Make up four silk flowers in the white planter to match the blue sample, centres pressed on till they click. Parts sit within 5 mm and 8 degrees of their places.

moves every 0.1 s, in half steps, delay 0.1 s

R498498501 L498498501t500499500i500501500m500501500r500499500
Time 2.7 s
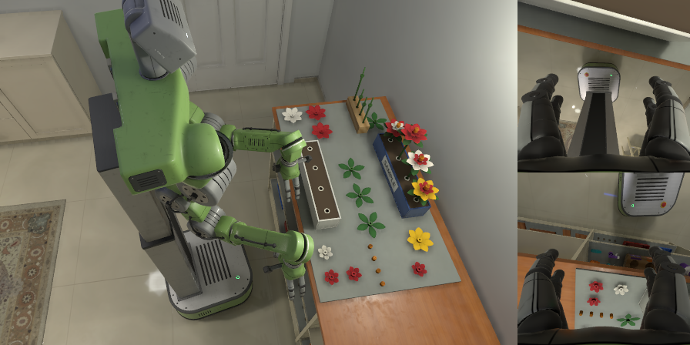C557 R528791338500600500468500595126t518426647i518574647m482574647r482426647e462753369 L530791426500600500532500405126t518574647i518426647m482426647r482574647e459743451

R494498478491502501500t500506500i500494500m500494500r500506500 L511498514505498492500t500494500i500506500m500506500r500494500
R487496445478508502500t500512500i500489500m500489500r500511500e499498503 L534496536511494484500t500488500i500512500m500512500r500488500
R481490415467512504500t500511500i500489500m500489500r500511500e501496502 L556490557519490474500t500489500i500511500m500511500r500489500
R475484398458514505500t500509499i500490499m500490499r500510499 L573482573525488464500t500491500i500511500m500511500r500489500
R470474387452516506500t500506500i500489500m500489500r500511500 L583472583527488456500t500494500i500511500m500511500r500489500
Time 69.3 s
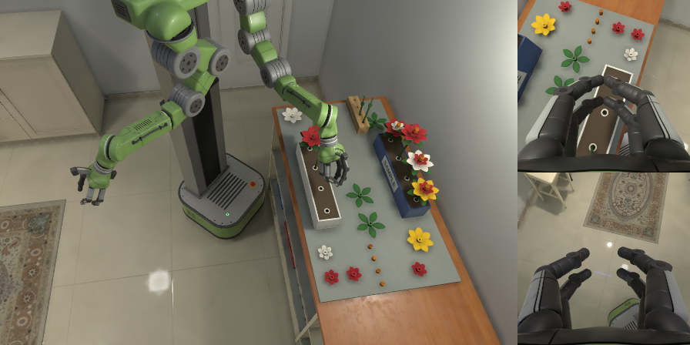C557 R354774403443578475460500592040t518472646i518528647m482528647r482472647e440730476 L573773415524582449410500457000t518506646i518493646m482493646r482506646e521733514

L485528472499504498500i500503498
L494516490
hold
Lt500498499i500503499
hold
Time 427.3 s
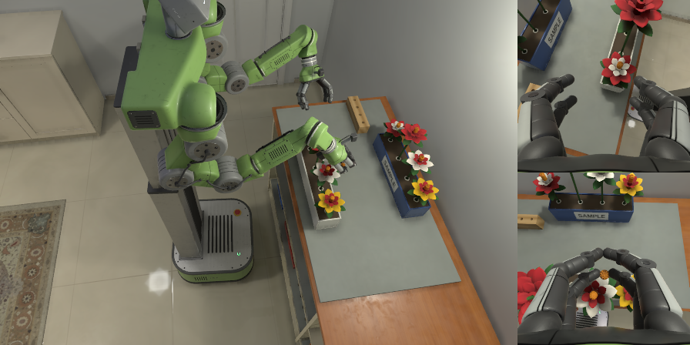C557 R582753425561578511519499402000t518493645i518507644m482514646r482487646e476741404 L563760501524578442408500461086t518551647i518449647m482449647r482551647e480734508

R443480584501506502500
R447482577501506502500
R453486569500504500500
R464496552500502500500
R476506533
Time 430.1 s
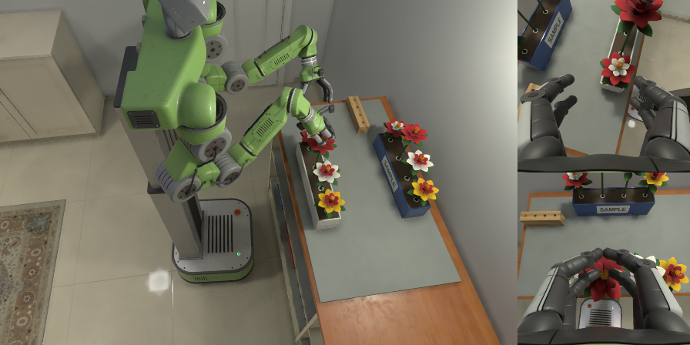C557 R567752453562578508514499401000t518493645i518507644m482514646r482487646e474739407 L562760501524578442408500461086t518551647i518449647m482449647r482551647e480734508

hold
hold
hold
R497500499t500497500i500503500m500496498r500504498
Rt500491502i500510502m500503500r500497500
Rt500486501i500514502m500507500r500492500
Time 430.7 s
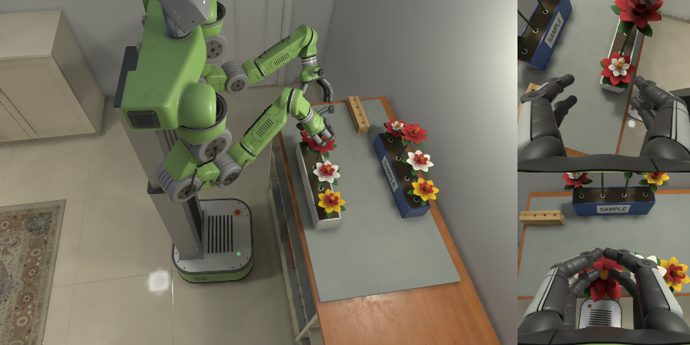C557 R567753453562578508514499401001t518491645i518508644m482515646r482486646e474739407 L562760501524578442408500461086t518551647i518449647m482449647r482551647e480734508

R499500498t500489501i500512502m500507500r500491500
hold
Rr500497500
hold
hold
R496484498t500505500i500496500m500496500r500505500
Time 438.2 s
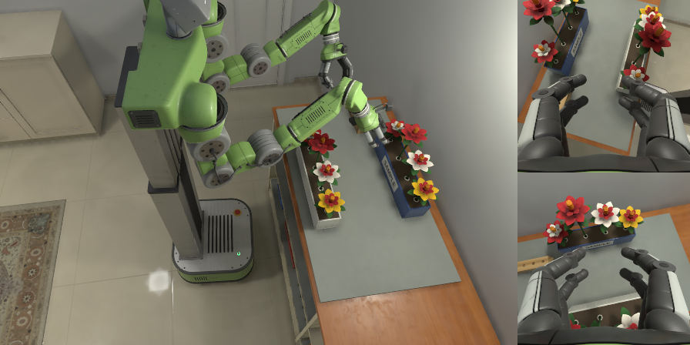C557 R609740444562578498496500400051t518467647i518533647m482533647r482467647e507726419 L581740509524578442408500461050t518533646i518467647m482468646r482533646e500721517

hold
hold
hold
hold
hold
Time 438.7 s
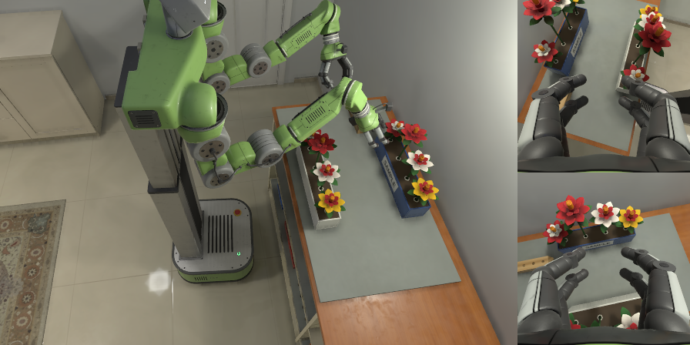C557 R609740444562578498496500400051t518467647i518533647m482533647r482467647e507726419 L581740509524578442408500461050t518533646i518467647m482468646r482533646e500721517

done
